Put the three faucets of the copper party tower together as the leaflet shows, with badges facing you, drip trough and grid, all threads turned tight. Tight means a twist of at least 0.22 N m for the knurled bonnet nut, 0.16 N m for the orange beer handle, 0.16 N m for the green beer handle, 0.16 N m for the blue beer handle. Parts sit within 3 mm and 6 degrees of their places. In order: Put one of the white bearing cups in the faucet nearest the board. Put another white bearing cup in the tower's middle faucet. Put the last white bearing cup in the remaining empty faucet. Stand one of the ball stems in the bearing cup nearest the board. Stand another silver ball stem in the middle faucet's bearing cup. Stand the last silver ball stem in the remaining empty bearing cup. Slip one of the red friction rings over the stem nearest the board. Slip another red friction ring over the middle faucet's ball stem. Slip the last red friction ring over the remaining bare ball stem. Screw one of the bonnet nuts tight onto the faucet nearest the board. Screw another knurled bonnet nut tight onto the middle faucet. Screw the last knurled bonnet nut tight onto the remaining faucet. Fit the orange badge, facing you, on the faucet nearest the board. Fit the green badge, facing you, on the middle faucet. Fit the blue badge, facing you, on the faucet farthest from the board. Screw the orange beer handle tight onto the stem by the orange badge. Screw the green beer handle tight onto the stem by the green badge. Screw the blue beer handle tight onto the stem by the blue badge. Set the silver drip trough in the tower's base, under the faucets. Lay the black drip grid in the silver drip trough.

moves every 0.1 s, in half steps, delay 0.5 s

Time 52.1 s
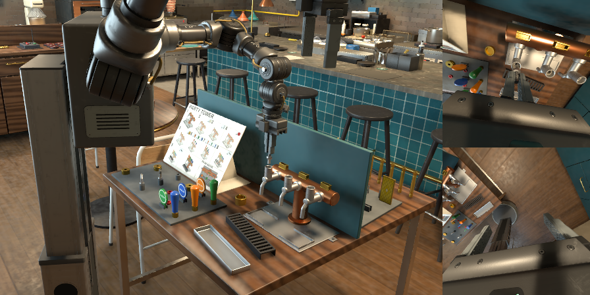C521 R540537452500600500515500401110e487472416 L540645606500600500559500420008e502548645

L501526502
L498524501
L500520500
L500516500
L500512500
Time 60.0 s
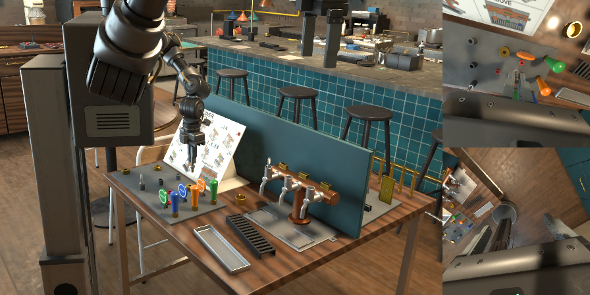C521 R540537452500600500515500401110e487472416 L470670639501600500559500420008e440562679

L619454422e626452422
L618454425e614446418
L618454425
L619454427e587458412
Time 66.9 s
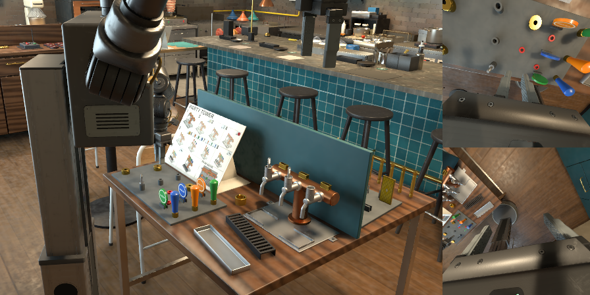C521 R539537452500600500515500401110e488472416 L436670640500600500560500420022e416554681

L497514499
hold
L499500498
hold
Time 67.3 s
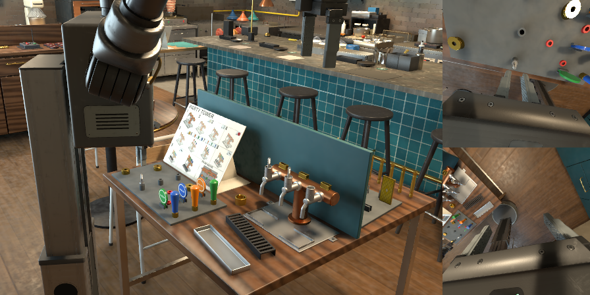C521 R539537452500600500515500401110e487472416 L419676648500600500560500420022e412552680

hold
L502516499
L502532499
L502544499e522542497
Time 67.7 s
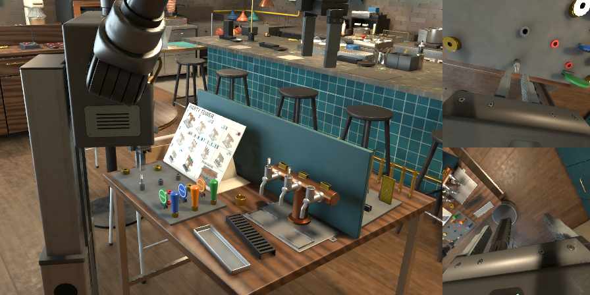C521 R540537452500600500515500401110e487472416 L418681648500600500559500420022e414555680

L502546499e515544495
L499540498
L500528500
L501514502
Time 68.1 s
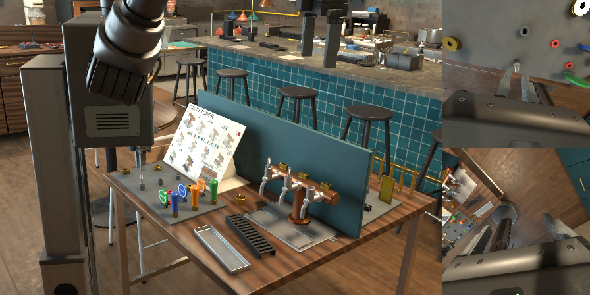C521 R539537452500600500515500401110e487472416 L418682648500600500560500420022e415556680

hold
hold
L499500498500500500485
hold
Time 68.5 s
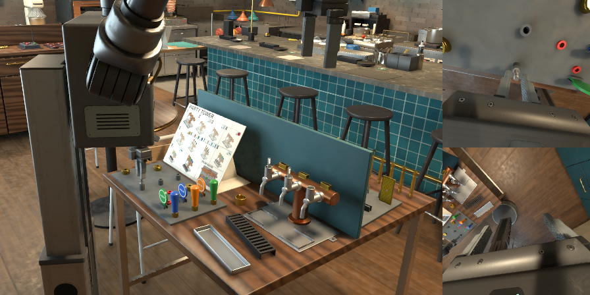C521 R540537452500600500515500401110e487472416 L418691648500600500559500420022e419565680

hold
hold
hold
hold
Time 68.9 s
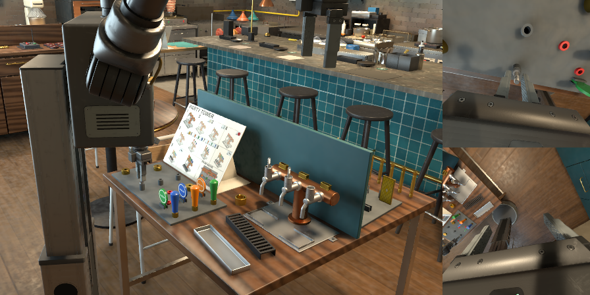C521 R539537452500600500515500401110e487472416 L418693648500600500560500420022e419567679

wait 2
L500478500
L504454499
L515440493
L533444480
L564454464
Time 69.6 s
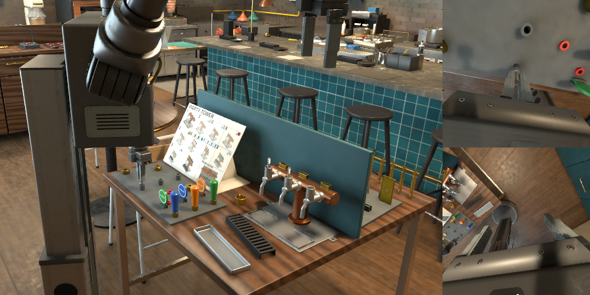C521 R539537452500600500515500401110e487472416 L418693648500600500560500420009e419567679

L591462451
L613466439
L621466434
L626464430
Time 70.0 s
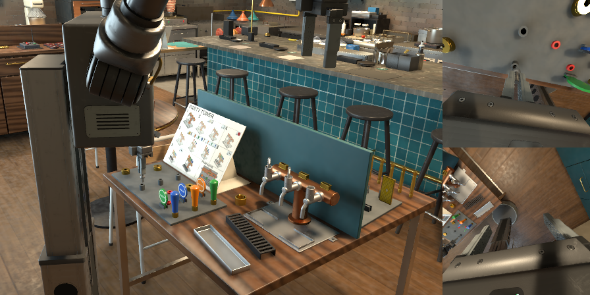C521 R539537452500600500515500401110e487472416 L419686648500600500560500420009e416560680

L627462432e627554483
L627462432e650546471
L627462432
L626464430
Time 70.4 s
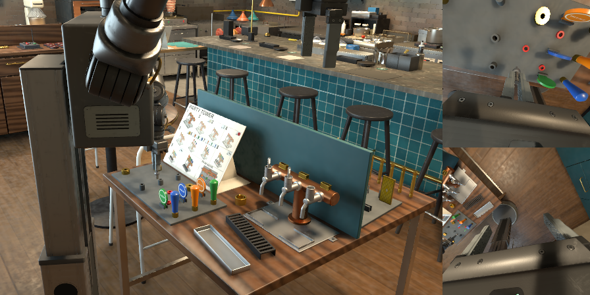C521 R539537452500600500515500401110e487472416 L439676637500600500560500420009e420560680

L626464430
L626462430e650480433
L625462431e646452426
L625462433e630446421
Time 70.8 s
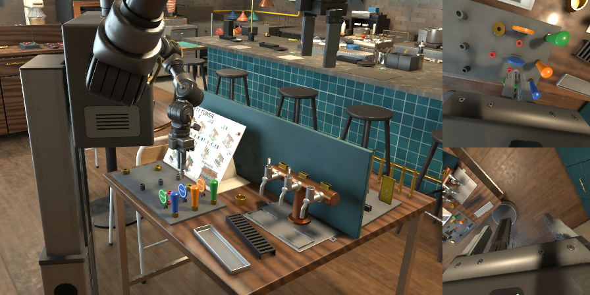C521 R539537452500600500515500401110e487472416 L464669623501600500559499420009e443570678

L625462431e612446418
L626462430e598450415
L626462430e585454415
L625462431
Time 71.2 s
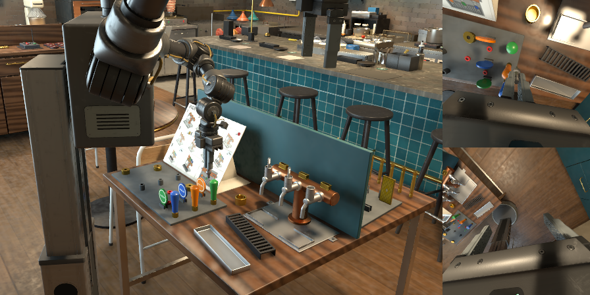C521 R540537452500600500515500401110e487472416 L490662609500600500559500420009e473572666

L625462431
L625462433
L625462431e556466397
L623462432e556452384
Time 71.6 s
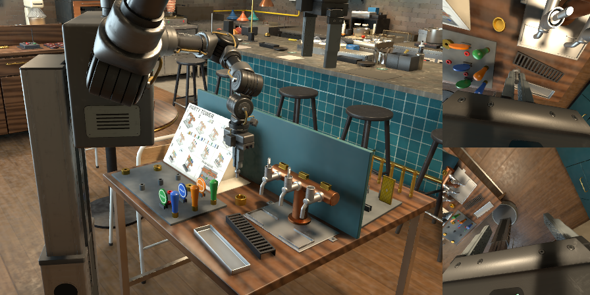C521 R540537452500600500515500401110e487472416 L515654596500600500560500420009e497560650

L619464435
L607468443
L587476452
L561496469
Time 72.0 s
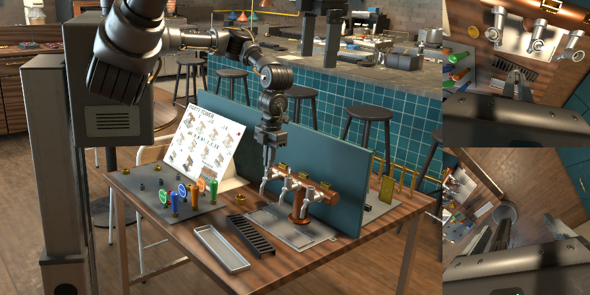C521 R540537452500600500515500401110e488472416 L540647582500600500560500420009e510554632

L537516485
L517526494
L504524501
L499518503
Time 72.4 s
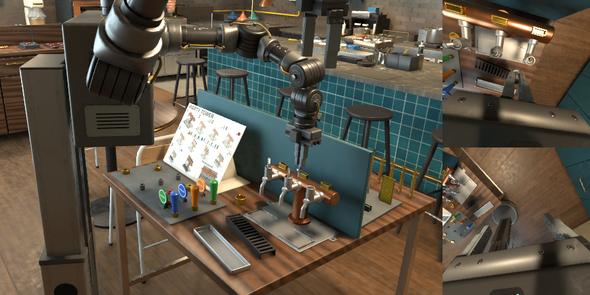C521 R540537451500600500515500401110e488472416 L563640569499600500559500420009e520547609

L499510503
L500506500
hold
hold
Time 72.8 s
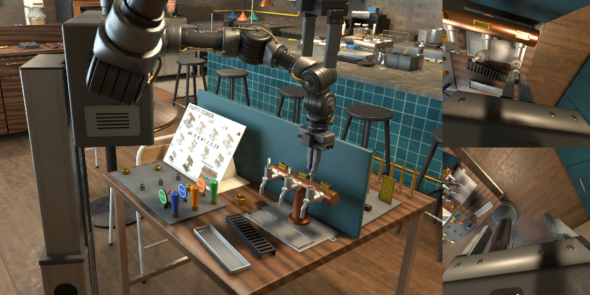C521 R540537451500600500515500401110e488472416 L570642566500600500560500420009e522550596

hold
L498512501
L498524501
L498532501
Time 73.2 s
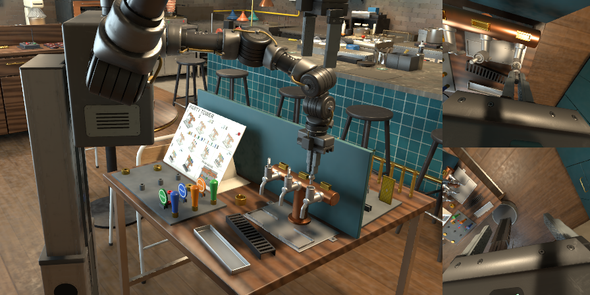C521 R540537452500600500515500401110e488472416 L570645566500600500560500420009e521552596

L500528500
L500526500
L500522500
L500518500
L500516500
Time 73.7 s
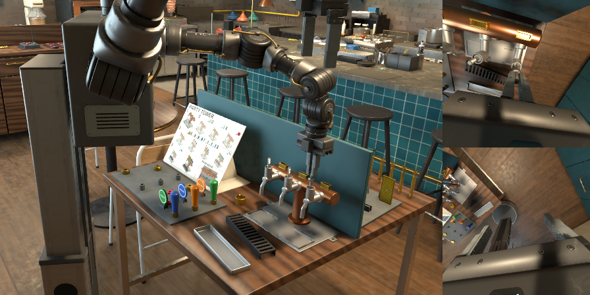C521 R539537452500600500515500401110e488472416 L569647566500600500560500420009e521553595

L500512500
L500510500
hold
hold
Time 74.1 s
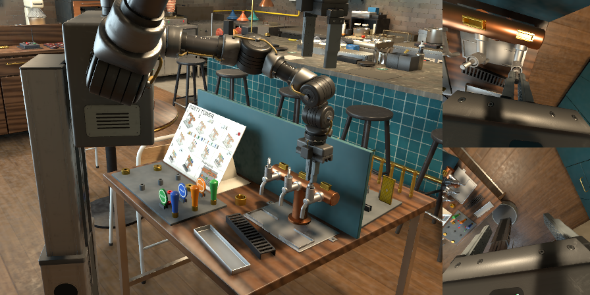C521 R540537452500600500515500401110e488472416 L570652566500600500560500420009e521557593

hold
L498500501500500500513
hold
hold
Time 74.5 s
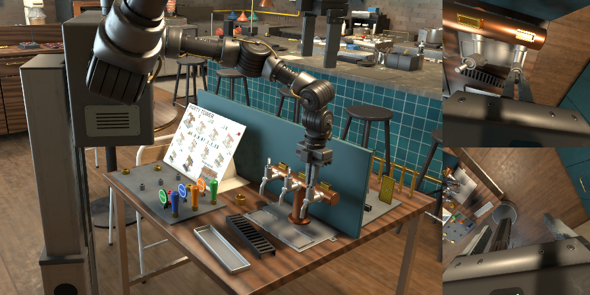C521 R540537452500600500515500401110e488472416 L570655566500600500559500420009e521559592

hold
L500488500
L500466500
L495444504
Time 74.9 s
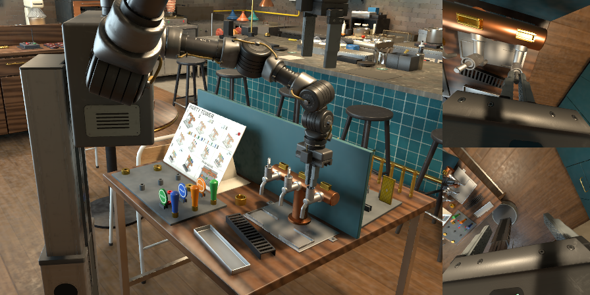C521 R540537452500600500515500401110e488472416 L570656566500600500559500420018e521559592

L484432510
L466444524500498500500
L442474541
L417510560501496502500e475496608
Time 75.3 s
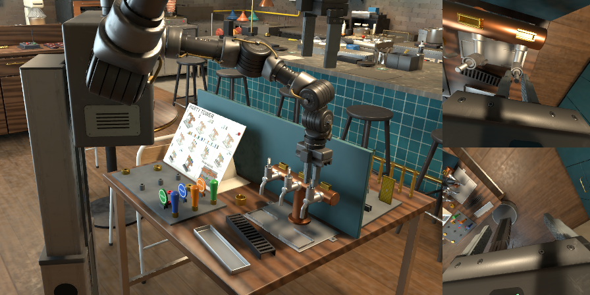C521 R540537452500600500515500401110e488472416 L570654566500600500560500420022e521559593

Re499500503 L400532572501494502500e465510617
L387542578498492501503e457518618
L383542579498492501500e448526615
L379548579499494503500e443532606
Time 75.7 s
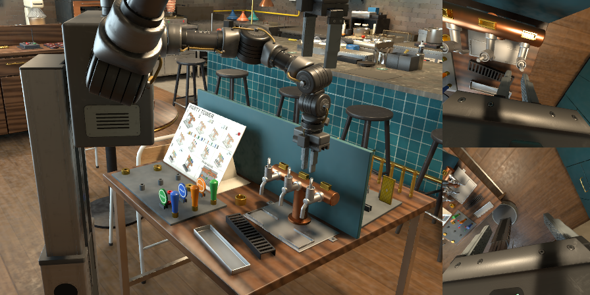C521 R540537451500600500515500401110e488472416 L567643568501600500560500420022e521551601

L381544580501494502500
L381546580501494502500
L383544579500494500500
L382546582500494500500
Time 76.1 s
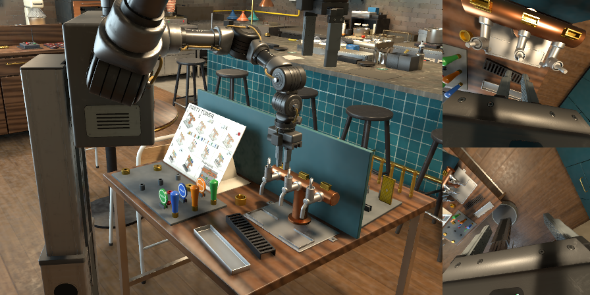C521 R540537452500600500515500401110e487472416 L545649583501600500563499423022e514551624

L382544582500492500500
L382544582501492502503e401522577
L384544577500494500500e395518571
L383546579500494500500e384516568
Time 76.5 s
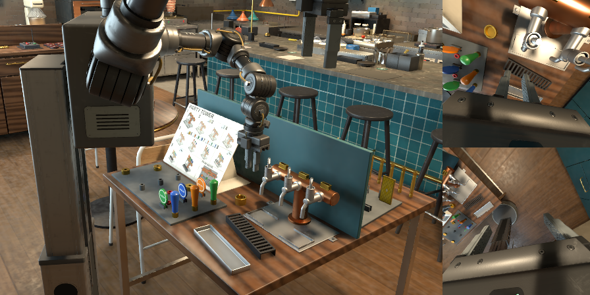C521 R540537452500600500515500401110e487472416 L522658599500600500567500426025e502557645

L383550579500494500500
L399558570500494500500
L419574554500496500500
L451578535500496500500
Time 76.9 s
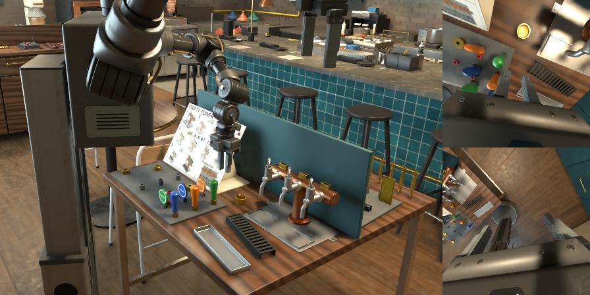C521 R539537452500600500515500401110e487472416 L498667615500600500570500429025e483563661

L475572519
L493554504
L499532498
L501514497
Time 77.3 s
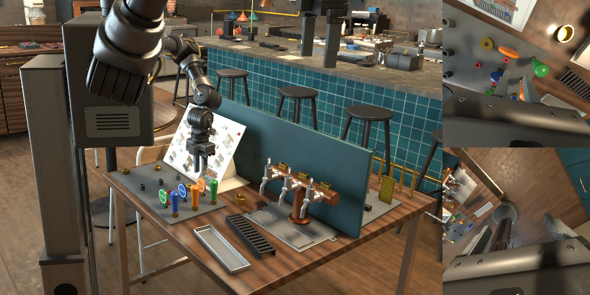C521 R539537452500600500515500401110e487472416 L476678630500600500573500432028e460567674

L500504500
hold
hold
hold
